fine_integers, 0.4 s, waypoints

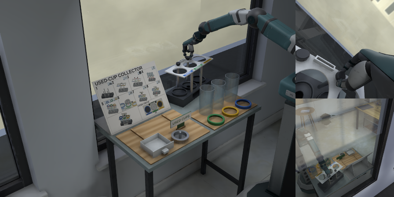R 26 -760 226, 0 0 -100, -6 -100 0, 11, tips 13 28 125, 17 63 126, 7 44 69. Base. Camera 1557 541 1077, -58 -64 -50, -73 68 -3
2552,-76042,22555,-31372,1011,-2,1102,1287,2750,12490,1733,6255,12579,666,4450,6892,0,0,0

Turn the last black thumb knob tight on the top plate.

2625,-76014,22580,-31358,1005,-14,1835,1291,2263,12401,1765,6730,12499,666,4445,6810,1,0,1
